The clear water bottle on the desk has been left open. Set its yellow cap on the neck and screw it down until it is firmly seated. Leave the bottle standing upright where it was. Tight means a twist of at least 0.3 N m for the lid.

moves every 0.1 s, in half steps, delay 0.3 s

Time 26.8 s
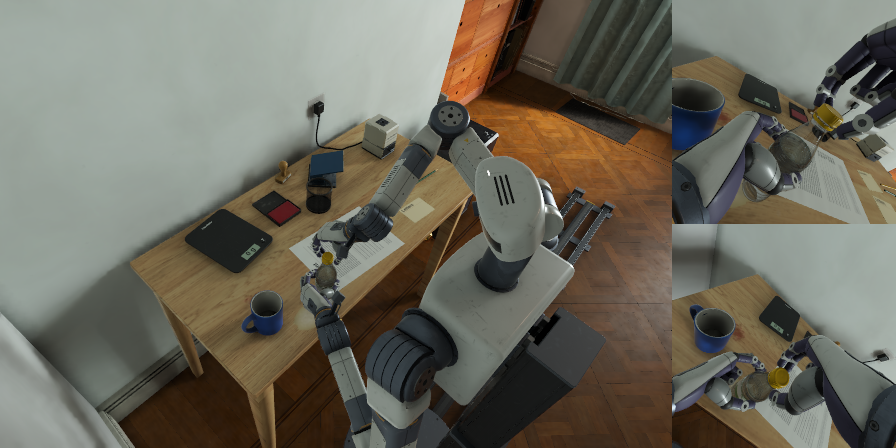C548 R511734429500600501417500556037t515520624i524572625m507572625r490540566l479539560e582655475 L510759428538534586592500460054t516488624i524419625m507418625r490457556l478458551e544762302

Rt500505500i500496500m500495500
hold
R499500502500502500500t500505500i500496500m500495500
R500500500500504500500t500505500i500496500m500501500
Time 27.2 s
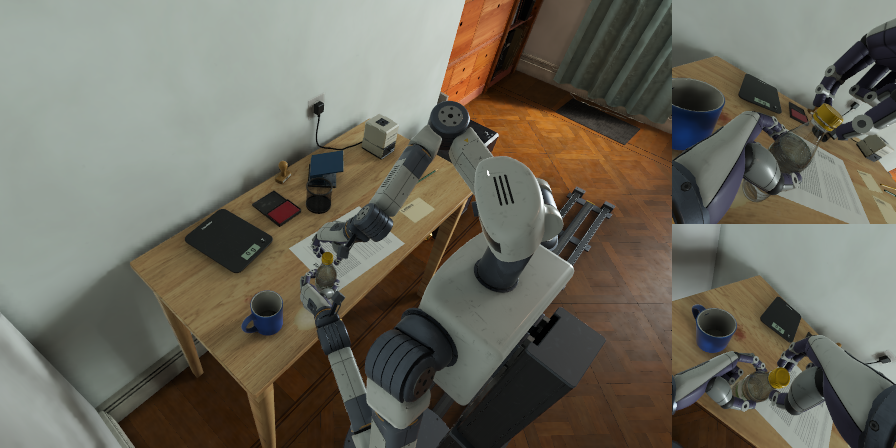C548 R511734429500600501417500556037t515521624i524572625m507572625r490540566l479539560e582655475 L510759428538534586592500460054t516488624i524419625m507418625r490457556l478458551e544762302

R500500500500504500500i500496500
R500502500500504500500t501515496i499494498m499491497r500500498l500500499
R500502500500504500500t503529489i498486496m499483494r500500497l500500497
R500500500500504500500t503530488i498485495m499484494
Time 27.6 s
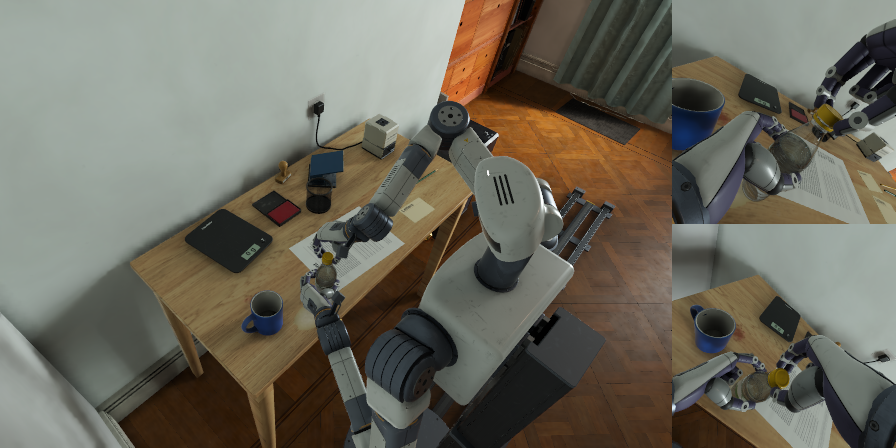C548 R511734429500600501418500557028t515526625i524569625m507570626r490540566l479539560e582655475 L510759428538534586592500460054t515488624i524419625m507418625r490457556l478458551e544762302

R500500500498516499500t503530488i498483495m499484494r500500497l501500497
R500500500498540499500t503530488m499483494r500500497
R498500499500564500500t503531487i497482494m500483493l501501498
R496500498500580500500t504533486i497481494m500482493r500500497l500501498
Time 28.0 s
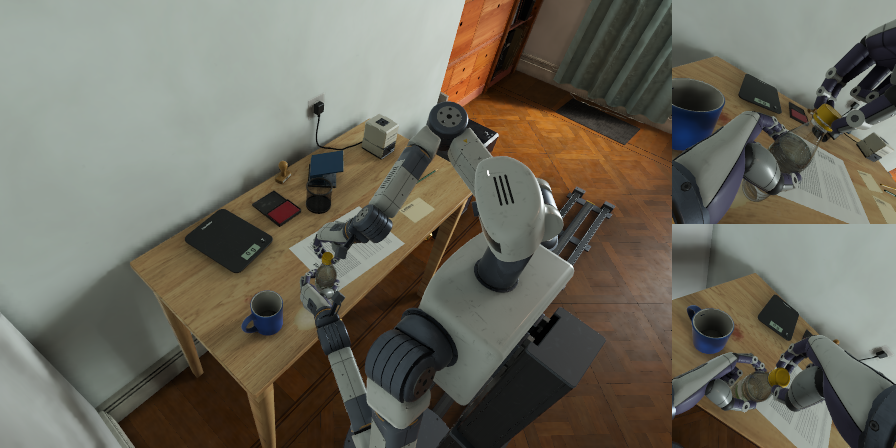C548 R511734429500600500420500561024t515529624i524568625m506568625r490540563l479539557e580655474 L510759428538534586592500460054t516488624i524419625m507418625r490457556l478458551e544762302

R496500498500588500500t504537482i497479493m500480491l500500498
R500500500501590498500t505541479i497478492m500479490r500501497l500500498
R500500500501588498500r500501497l500501498
R498500499500590500500t505540480l500501498e459538471
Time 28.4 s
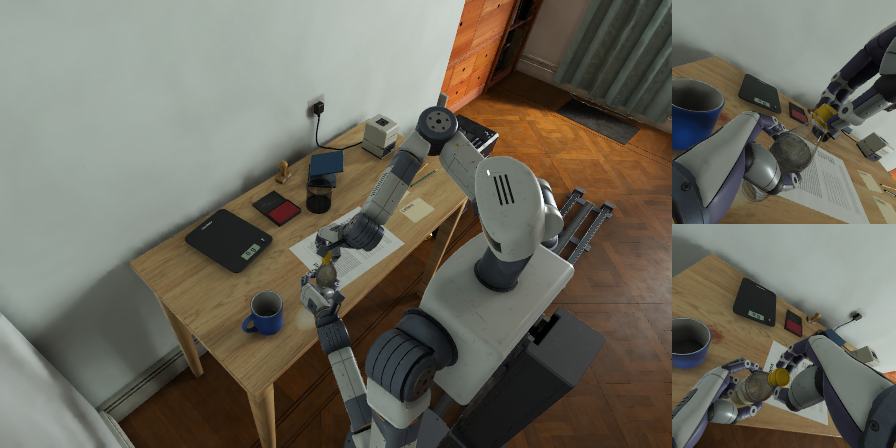C548 R511734429500600499459500591023t515529624i524567625m506567625r490540560l479540554e568658466 L510759428538534586592500460054t516488624i524419625m507418625r490457556l478458551e544762302

R498500499500586500500e468564484
R499500502500578500500m497478490r500501499l500501499
R501500503500564500500
R500500500500548500500t509540479r500501499
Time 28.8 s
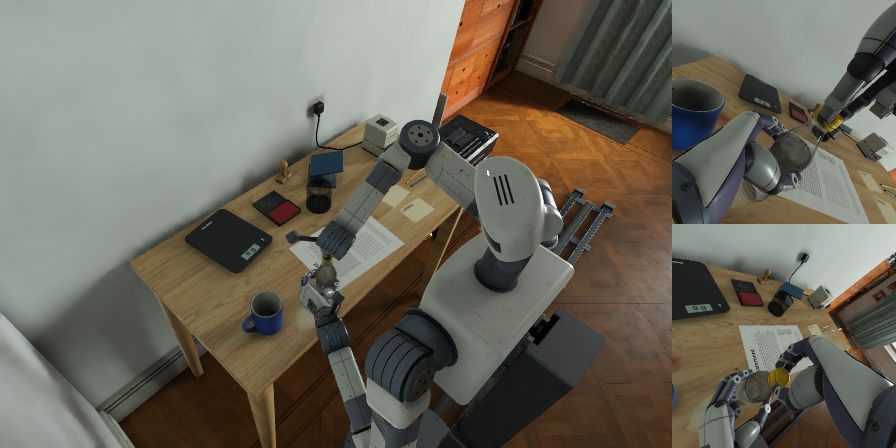C548 R511734429500600500525500597023t514529624i525567625m508567625r490541557l478541552e559666460 L510759428538534586592500460054t516488624i524419625m507418625r490457556l478458551e544762302

R501498498500532500500
R500500500500522500500e495494493 L500502500500500500500
R499500502500516500500
R500498500500512500500t514541480m499477490r499501500
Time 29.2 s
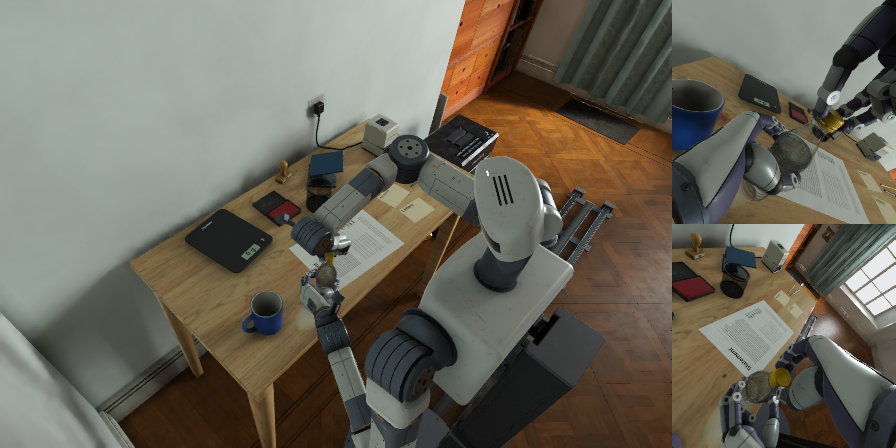C548 R511735429500600500563500578023t511529624i525565625m506568625r490542556l478542551e557671458 L510759428538534586591500460054t515488624i524419625m507418625r490457556l478458551e544762301

R500498500499508502500
R500500500499506502500
Rt516541479m497476489 Lt504479497m499510498
R500498500498504499500
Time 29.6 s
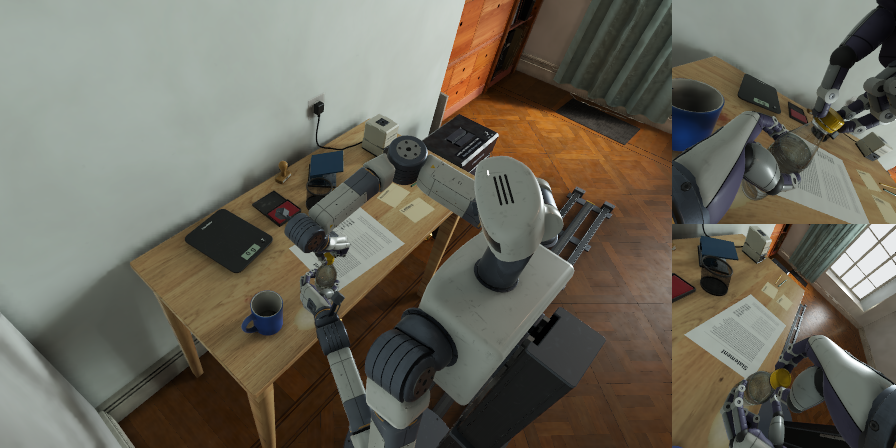C548 R511735429500600501571499571022t509529623i525565625m508568626r490543556l478542551e556670457 L510759428538534586591500459054t514488624i524419625m507418625r490457556l478458551e543762301

hold
Rt517542479m495476489
hold
Rt518542478i495480492
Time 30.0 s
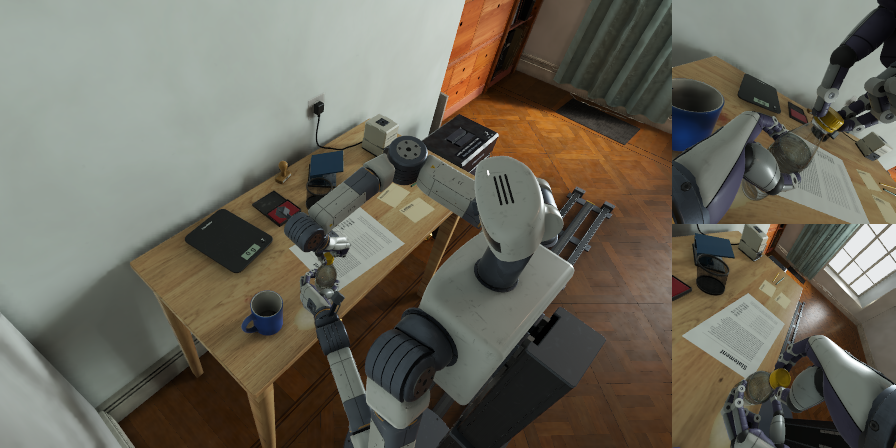C548 R511735429500600500572500569023t510529624i526565625m510568625r489543556l478542551e556671457 L510759428539534586591500459054t515488624i524419625m507418625r490457556l478458551e543762301

hold
hold
hold
Rt519542478
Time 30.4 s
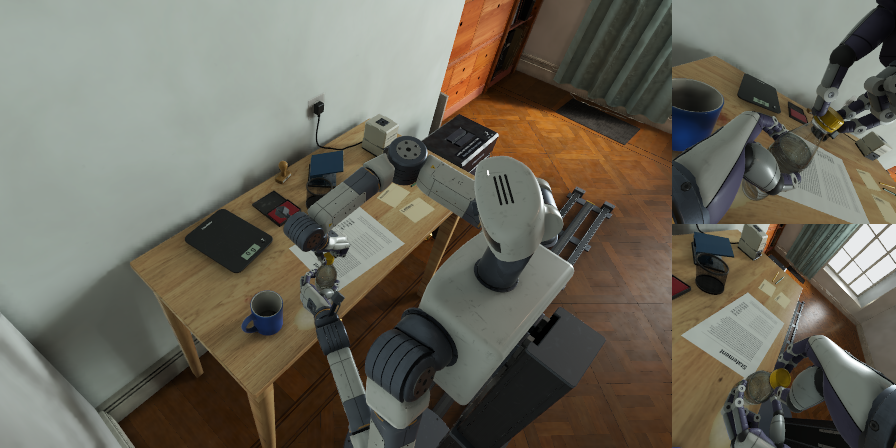C548 R511735429500600500572500569023t510529624i525565625m507568626r489543556l478542551e556670457 L510759428539534586591500459054t515488624i524419625m507418625r490457556l478458551e543762301

hold
R500498500
hold
Lt505479497
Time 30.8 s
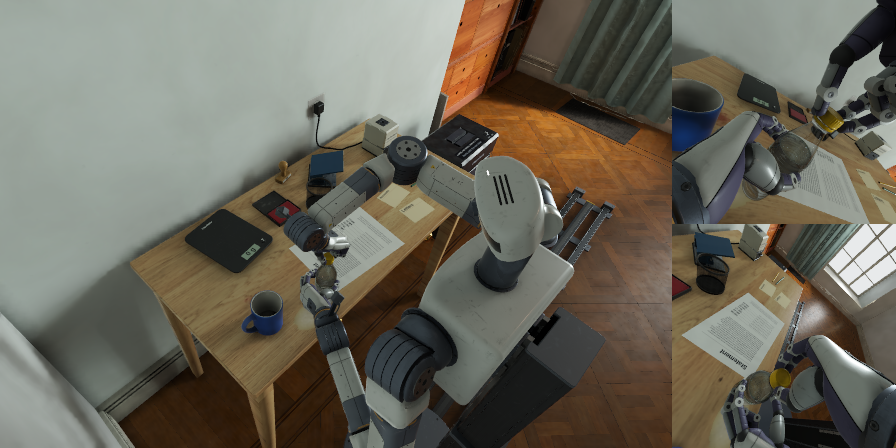C548 R511735429500600500572500570023t511529624i525565625m506568626r489543556l478542551e556670457 L510759428539534585591500458054t515488624i524419626m507418626r490457556l478458551e543762301

Rt515533486i496484494m499482492
R500498500500496500500t506512497i498494499m500493498
R500498500500488500500t500499500i500501500m500501500
R500498500500486500500t500497500i500503500m500503500
